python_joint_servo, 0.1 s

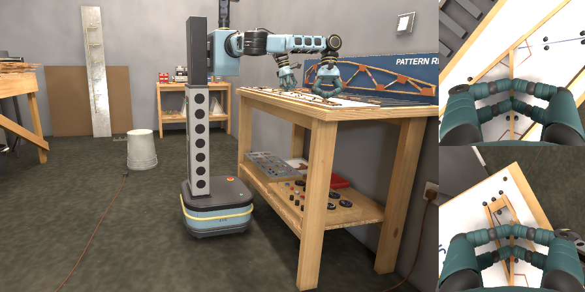R joints 108 102 -109 100 -112 98 26, 314 -615 877, -15 -29 -94, -88 48 -1, 0, tips 19 -7 109, 19 7 109, -19 7 109, -19 -7 109. L joints 94 -12 -97 86 -101 70 -40, 373 -208 877, 21 -25 -94, -77 -64 0, 0, tips 19 6 108, 19 -7 109, -19 -7 109, -19 7 109. Torso joints 620. Base. Camera -354 -1561 998, 23 93 -28, 97 -24 0
right.servo_j([1.889, 1.781, -1.897, 1.739, -1.946, 1.712, 0.451])
right.gripper.move(0.000)
right.move_thumb(0.019, -0.007, 0.109)
right.move_index(0.019, 0.007, 0.109)
right.move_middle(-0.019, 0.007, 0.109)
right.move_ring(-0.019, -0.007, 0.109)
left.servo_j([1.640, -0.203, -1.693, 1.498, -1.757, 1.214, -0.692])
left.gripper.move(0.000)
left.move_thumb(0.019, 0.006, 0.108)
left.move_index(0.019, -0.007, 0.109)
left.move_middle(-0.019, -0.007, 0.109)
left.move_ring(-0.019, 0.007, 0.109)
torso.move(0.620)
base.move(0.000, 0.000, 0.000)

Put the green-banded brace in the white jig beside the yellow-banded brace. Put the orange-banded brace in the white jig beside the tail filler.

right.servo_j([1.878, 1.784, -1.908, 1.740, -1.945, 1.690, 0.459])
right.move_thumb(0.019, -0.006, 0.108)
right.move_index(0.019, 0.005, 0.107)
right.move_middle(-0.019, 0.003, 0.107)
right.move_ring(-0.019, -0.003, 0.107)
left.servo_j([1.629, -0.203, -1.707, 1.498, -1.767, 1.202, -0.690])
left.move_thumb(0.019, 0.004, 0.108)
left.move_index(0.019, -0.004, 0.107)
left.move_middle(-0.019, -0.004, 0.107)
left.move_ring(-0.019, 0.004, 0.107)
